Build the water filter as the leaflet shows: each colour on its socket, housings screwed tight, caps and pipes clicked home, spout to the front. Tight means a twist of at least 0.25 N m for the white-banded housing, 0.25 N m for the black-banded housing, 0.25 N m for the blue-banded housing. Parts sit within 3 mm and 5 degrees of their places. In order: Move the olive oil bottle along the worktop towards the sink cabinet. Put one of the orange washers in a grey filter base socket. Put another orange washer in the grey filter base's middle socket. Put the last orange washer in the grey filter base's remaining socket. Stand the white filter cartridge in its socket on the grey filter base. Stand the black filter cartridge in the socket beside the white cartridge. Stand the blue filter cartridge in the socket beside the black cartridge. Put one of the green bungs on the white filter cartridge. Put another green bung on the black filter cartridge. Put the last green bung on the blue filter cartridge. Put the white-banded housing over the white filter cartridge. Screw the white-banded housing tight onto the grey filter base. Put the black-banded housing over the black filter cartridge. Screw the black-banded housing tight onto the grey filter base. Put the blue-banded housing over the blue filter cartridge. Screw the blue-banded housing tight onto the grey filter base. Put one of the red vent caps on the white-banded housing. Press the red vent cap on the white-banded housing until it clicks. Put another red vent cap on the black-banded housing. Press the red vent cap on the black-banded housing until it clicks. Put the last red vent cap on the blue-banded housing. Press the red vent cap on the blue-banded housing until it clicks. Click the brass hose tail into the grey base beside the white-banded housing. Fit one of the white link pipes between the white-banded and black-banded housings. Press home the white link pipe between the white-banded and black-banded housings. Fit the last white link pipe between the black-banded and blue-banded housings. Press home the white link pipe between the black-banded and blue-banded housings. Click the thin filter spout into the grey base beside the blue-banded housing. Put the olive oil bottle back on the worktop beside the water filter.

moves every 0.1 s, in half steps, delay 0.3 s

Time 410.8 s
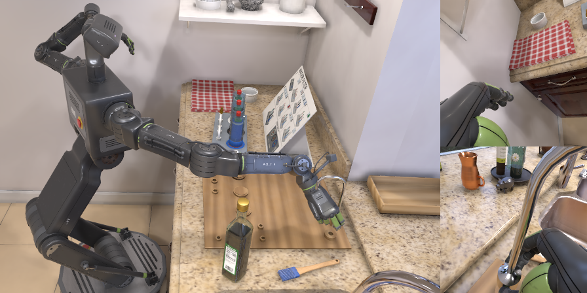C534 R615726493546587516531501405027t515525624i524568625m506567625r490543556l478541551e508679502 L407686707501600499415500447096t515512623i521394624m504394625r487393622l472396602e328687695

B483523493
B476534490
B470542488
B467547487
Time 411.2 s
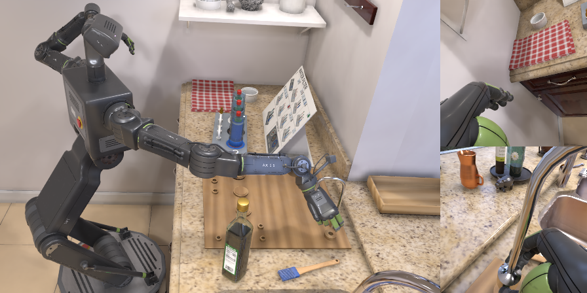C534 R612728493546587516530502405027t515525624i524568625m506567625r490543556l478541551e501679503 L406686708500600500415500448096t515512623i521394624m504394625r487393622l472396602e323687698

B466548486
B468545486
B472539488
B478531491
